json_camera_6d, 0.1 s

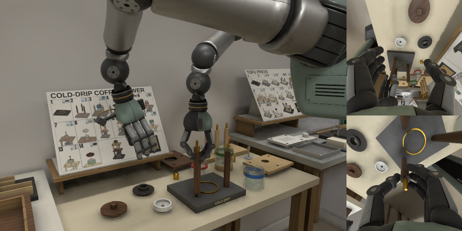R 78 128 855, 0 98 20, 100 -1 2, 17, tips 0 -16 145, 23 13 145, 0 19 147, -23 13 145. L -105 91 790, 23 92 33, -53 -17 83, 90, tips 0 55 145, 23 -53 147, 0 -53 147, -23 -53 147. Base. Camera 466, -1 -98 -20
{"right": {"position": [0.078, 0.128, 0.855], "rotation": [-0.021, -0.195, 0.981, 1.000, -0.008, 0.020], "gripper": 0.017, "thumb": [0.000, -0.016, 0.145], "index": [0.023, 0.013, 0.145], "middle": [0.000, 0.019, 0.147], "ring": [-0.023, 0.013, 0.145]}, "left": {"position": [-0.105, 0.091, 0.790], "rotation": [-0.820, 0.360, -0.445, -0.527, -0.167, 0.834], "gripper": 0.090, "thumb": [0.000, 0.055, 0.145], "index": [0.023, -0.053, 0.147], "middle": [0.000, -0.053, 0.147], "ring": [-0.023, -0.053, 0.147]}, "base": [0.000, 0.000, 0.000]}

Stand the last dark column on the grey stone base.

{"right": {"position": [0.079, 0.133, 0.856], "rotation": [-0.021, -0.195, 0.981, 1.000, -0.008, 0.020], "gripper": 0.003, "thumb": [0.000, -0.011, 0.143], "index": [0.023, 0.013, 0.145], "middle": [0.000, 0.010, 0.144], "ring": [-0.023, 0.013, 0.145]}, "left": {"position": [-0.105, 0.091, 0.791], "rotation": [-0.820, 0.360, -0.446, -0.527, -0.167, 0.834], "gripper": 0.090, "thumb": [0.000, 0.055, 0.145], "index": [0.023, -0.052, 0.147], "middle": [0.000, -0.052, 0.147], "ring": [-0.023, -0.052, 0.147]}, "base": [0.000, 0.000, 0.000]}
